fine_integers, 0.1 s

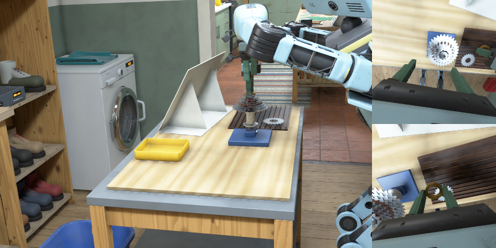R 496 -183 160, -2 0 -100, -1 -100 0, 41. L 466 16 273, -1 0 -100, -13 -99 0, 87. Base. Camera 232 1712 640, 26 -92 -30, -96 -26 -5
49555,-18290,15968,-31386,120,257,4118,46552,1560,27264,31345,-2052,-189,8700,0,0,0

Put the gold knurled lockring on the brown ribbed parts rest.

49744,-19716,11768,-31414,122,206,3149,47362,-1176,23864,31255,-2458,-92,8700,-21,-28,-2
